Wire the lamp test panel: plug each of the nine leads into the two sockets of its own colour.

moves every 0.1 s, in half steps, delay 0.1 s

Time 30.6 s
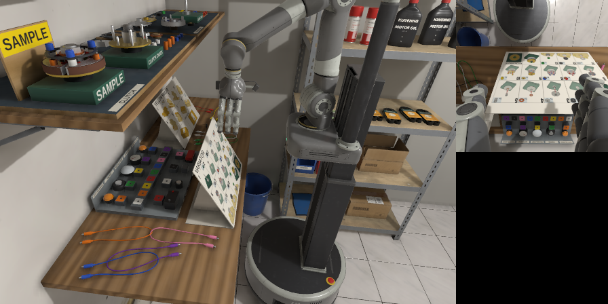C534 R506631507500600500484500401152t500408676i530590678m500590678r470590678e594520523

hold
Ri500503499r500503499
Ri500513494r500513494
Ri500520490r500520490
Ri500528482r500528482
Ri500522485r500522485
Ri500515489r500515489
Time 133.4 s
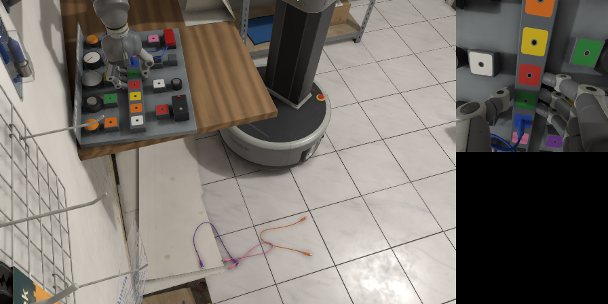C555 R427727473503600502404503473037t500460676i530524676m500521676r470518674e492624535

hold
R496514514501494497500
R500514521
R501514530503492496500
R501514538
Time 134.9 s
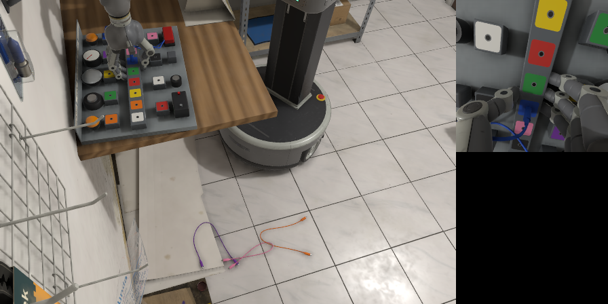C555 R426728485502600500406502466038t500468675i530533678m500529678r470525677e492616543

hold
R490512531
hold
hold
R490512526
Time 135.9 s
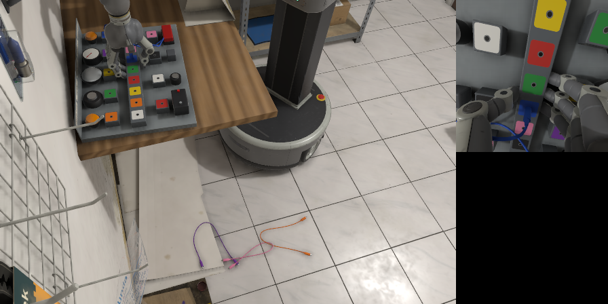C555 R426728487502600501406502466038t500467675i530533678m500529678r470525677e492616543

R501506490t500492501m500510500r500512501
R502498487i500504500m500511500r500505501
R503478485t500498500i500504499m500511500r500501500
R503458485i500501500m500509500
R504438482m500502500
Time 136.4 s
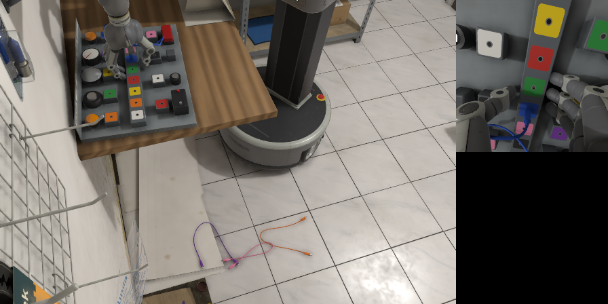C555 R426726485503600502406503466055t500460676i530538678m500539678r470538678e493616542

R504430479i500499500m500498500
R503434477m500496500
R505446476i500499500
R505468484
hold
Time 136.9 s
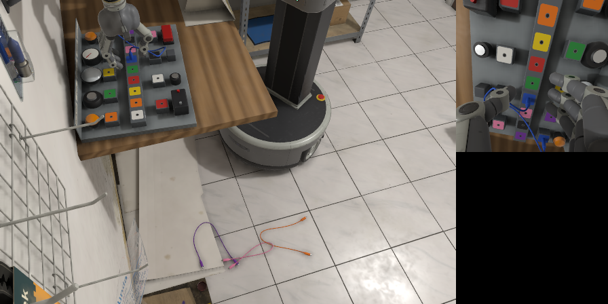C555 R428708478504600502406504465055t500460676i530538678m500539678r470538678e497613540

hold
hold
hold
hold
hold
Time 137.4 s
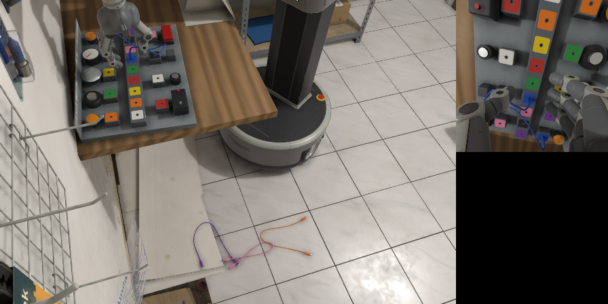C555 R428708478504600502406504466055t500460676i530538678m500538678r470538678e497613540

hold
R502498478501484502500t500508500i500492500m500492500r500492500
R503498457505466504500t500512500i500488500m500488500r500488500
R506504441511446503500m500488500
R508508436515430503500t500509498i500495499m500496499r500496499
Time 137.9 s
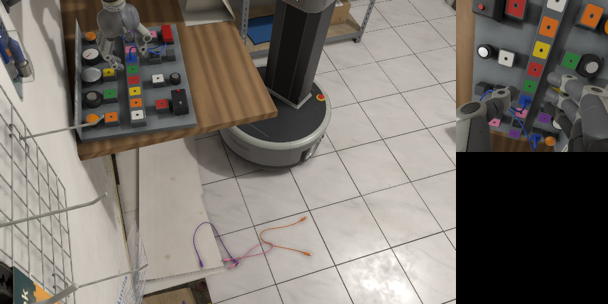C555 R428707474502600504411504454045t500465676i530532678m500533678r470532678e497615537

R510508437517424502500t500502500i500497500m500498500r500498500
R516508438519424501500t500509498i500495499m500496499r500495499
R518508442519424501500t500519493i500489497m500489497r500489497
R517508445519424501500t500502500i500499500m500499500r500499500
R518506446518424499500t500495502i500503501m500502501r500503501
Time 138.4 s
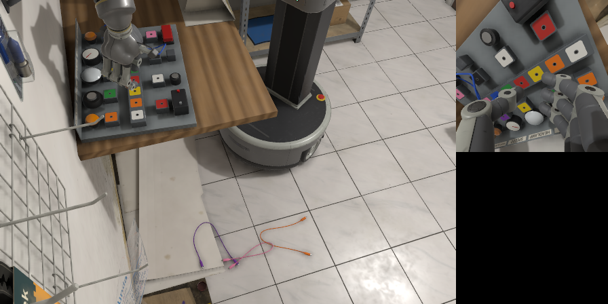C555 R432709457493598519463514408023t500477674i530523677m500524677r470523677e500633520

R520506445518424499500
R521506447516424500500
R522506449515424498500
R520506450515424498500
R519506448514424501500
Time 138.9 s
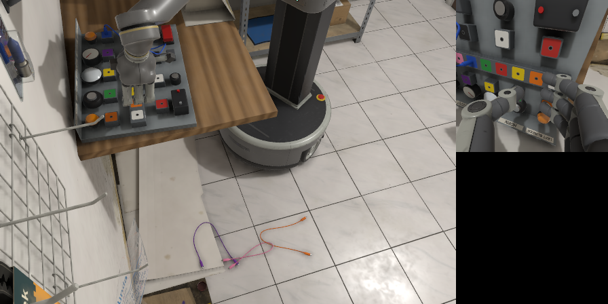C555 R437711443477595523533530410029t500473676i530525678m500525678r470525678e507644509

R522506446512422500500
R523504448512422500500
R522504446511424503500e510468506
R523506443508424502500
R520506443504422503500
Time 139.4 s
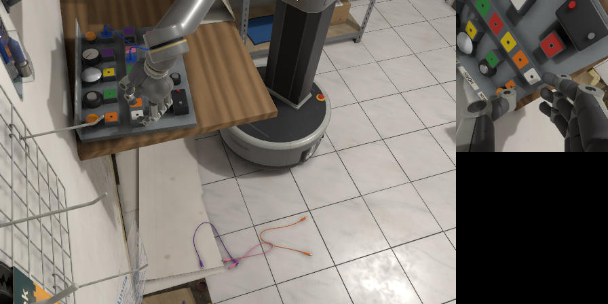C555 R444713426461592510586540467029t500473676i530525678m500525678r470526678e513637507

R519510444500424504500
R518516446501442506500
R516522452503460505500
R508516470502480503500
R502506492
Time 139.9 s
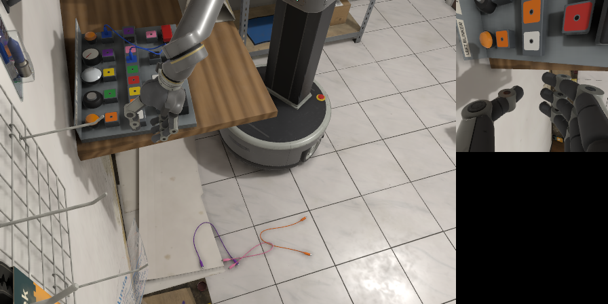C555 R449717411457590492588544519029t500473676i530525678m500525678r470526678e514636507

hold
hold
R500526500499498498500
R499552503
R498558505
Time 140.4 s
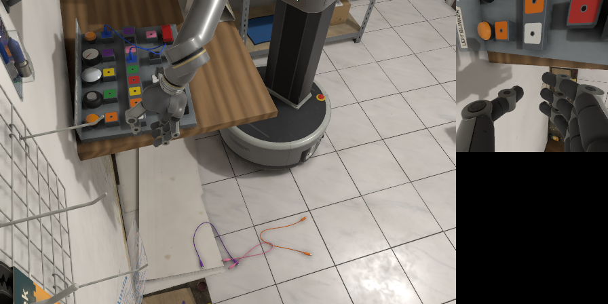C555 R449719411457590490588544519029t500473676i530525678m500525678r470526678e513636507

R498550505
R497532506
R496516509
R496506518
R495500528
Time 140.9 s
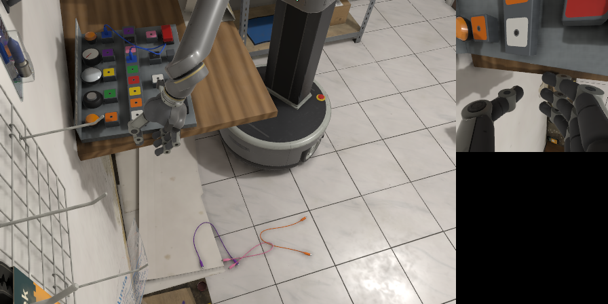C555 R448731412457590490588544519029t500473676i530525678m500525678r470526678e512640507

R491498533
R489500538
R484500553
R476500567504500500500
R471502578i500503500
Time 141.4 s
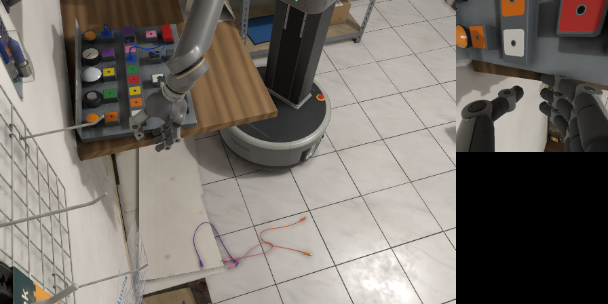C555 R448730417457590488588544517029t500473676i530524678m500525678r470526678e510631512

R467504588
R462504591
R461506589i500499500
R467508572e475482533
Ri500494500
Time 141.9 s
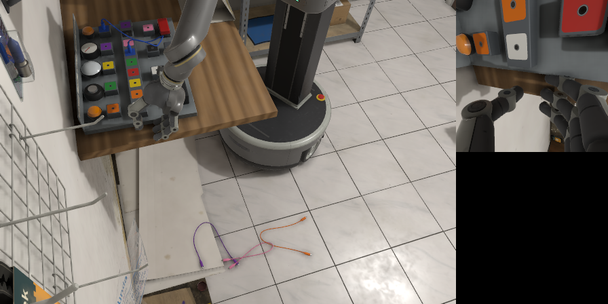C555 R446730426458590488589544514029t500473676i530531678m500525678r470526678e507624519

R473510550i500493499
Ri500492499
Ri500491499
R474508540i500490499
Ri500489499
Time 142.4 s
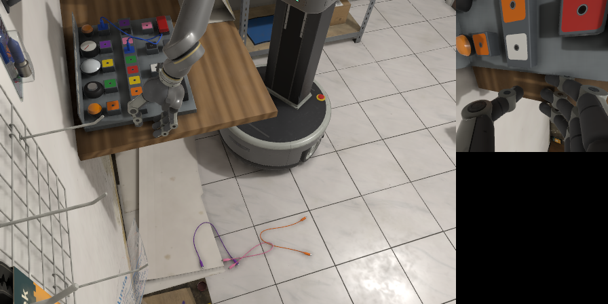C555 R445730428458590489589543514029t500473676i530531678m500525678r470526678e507624519

R476508534i500488499
Ri500487499
hold
R478506526i500487498
R479506523i500487497
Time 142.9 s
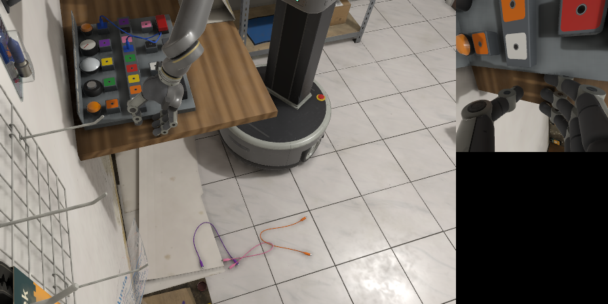C555 R445730430458590490589543515029t500473676i530529679m500525678r470526678e506624520

Ri500486497
hold
hold
Ri500487497
Ri500487497
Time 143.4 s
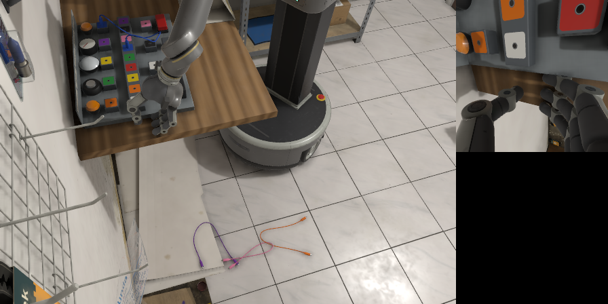C555 R445730431458590490589543516029t500473676i530527679m500525678r470526678e506624520

hold
hold
hold
hold
hold
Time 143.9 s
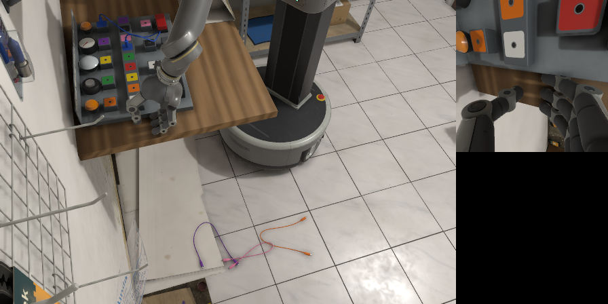C555 R444731431458590491589543517029t500473676i530524678m500525678r470526678e506624520

hold
Ri500491496
hold
Ri500492497
Ri500494498
hold
Ri500496499
hold
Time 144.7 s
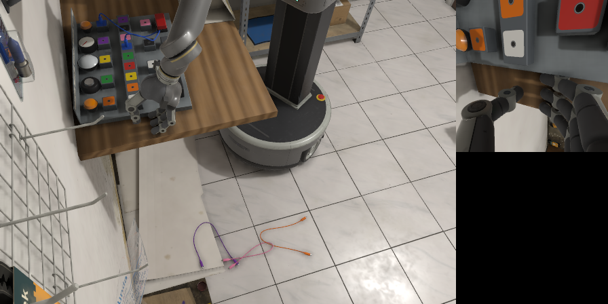C555 R443731432458590491588543518029t500473676i530522677m500525678r470526678e506624520

Ri500497499
hold
Ri500498500
Ri500499500
R495500496
R500500475i500499500
R495502462i500500501
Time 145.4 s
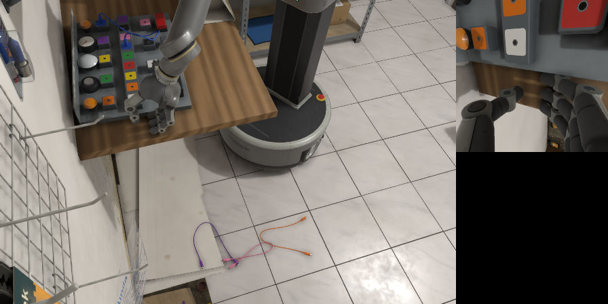C555 R442731431457590491588544518029t500473676i530522677m500525678r470526678e506624520

R479500463i500503500
R469500485i500503500
R474500510i500503500
R480498530
R484498541
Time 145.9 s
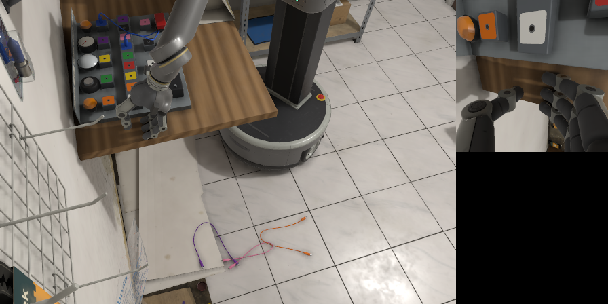C555 R437731427457590491588543519029t500473676i530525678m500525678r470526678e504631516

R487500546
R487502551
R481502568
R472502585
R466502599
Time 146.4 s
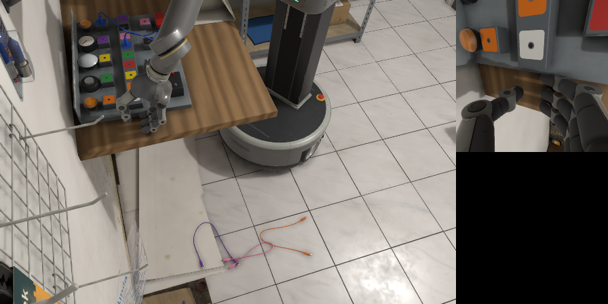C555 R436730433457590488588544517029t500473676i530523678m500525678r470526678e503624522

R461504607i500503500
R463506592i500501500
R470508565
R476510550i500496500
R478508547i500495500
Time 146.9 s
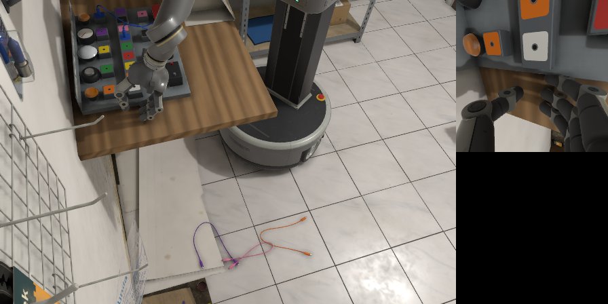C555 R433730443458590488589544515029t500473676i530530678m500525678r470526678e501618529

Ri500494500
R480508541i500493500
R480508539
R480508534i500493499
Ri500492499
